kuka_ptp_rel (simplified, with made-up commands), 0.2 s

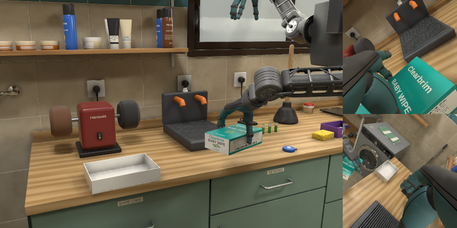R joints 19 130 22 132 126 -60 37, 360 -222 549, 0 0 -100, 98 22 0, 96, tips 15 -12 123, 21 106 124, 4 106 125, -13 107 122. L joints 62 32 -69 70 105 -58 -61, 610 91 159, 3 -16 -99, -13 98 -16, 96, tips 17 15 121, 26 -141 100, 3 -93 128, -13 -90 125. Torso joints 503. Base. Camera 1158 879 450, -37 -90 -23, -92 38 -1

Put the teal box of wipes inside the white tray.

L: PTP_REL {A1 0.42, A2 0.87, A3 1.19, A4 -1.28, A5 0.70, A6 -1.84, A7 -1.07}
